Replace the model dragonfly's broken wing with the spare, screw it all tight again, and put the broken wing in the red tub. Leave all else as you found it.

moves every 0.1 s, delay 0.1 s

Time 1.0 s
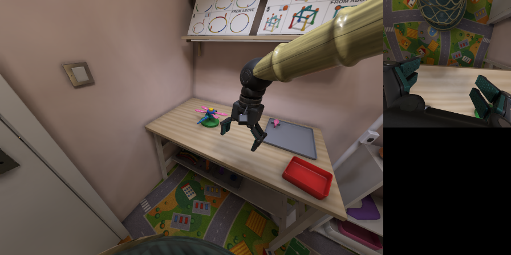C535 R544576343500600501431499572112e584466242 E546535

hold
E491500
E469499
E437498
E405497
E378497
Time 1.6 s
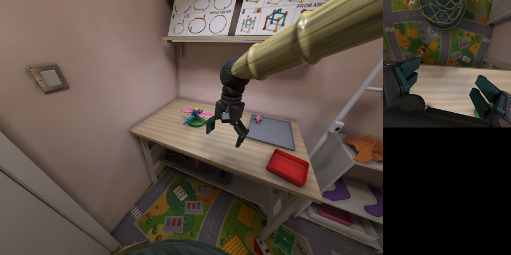C534 R524576349500600501420499560112e580467256 E536535

E361496
E357496
E365496
E385497
E416498
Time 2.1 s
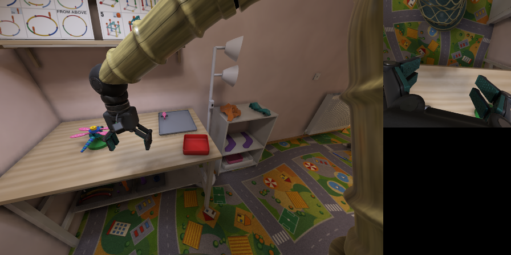C533 R437577336499600501400499491112e540467304 E494534

E451499
hold
hold
hold
hold
